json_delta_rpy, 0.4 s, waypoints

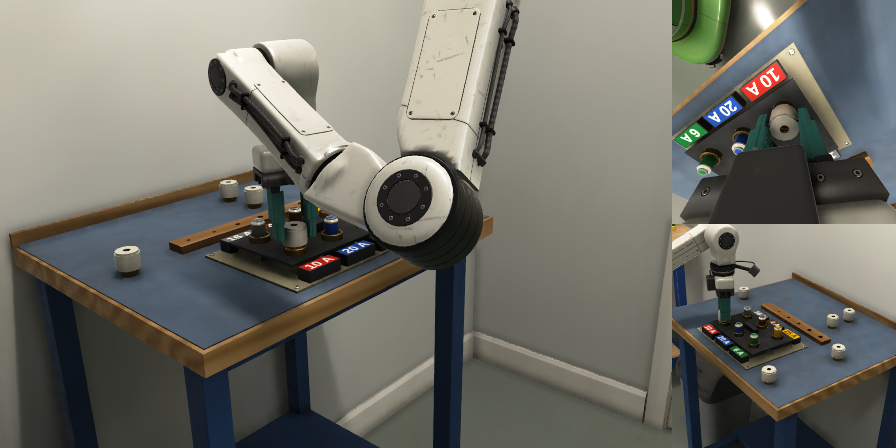R 579 -33 61, 0 0 -100, 83 55 0, 36. Base. Camera 334 826 373, 20 -93 -32, -98 -20 -3

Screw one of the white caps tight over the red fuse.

{"arm": {"position": {"x": 0.9, "y": 0.5, "z": -0.5}, "rotation": {"roll": -0.1, "pitch": -0.1, "yaw": -50.3}, "grip": 0.26}, "base": {"forward": 0.1, "left": 0.2, "turn_left": 0.0}}
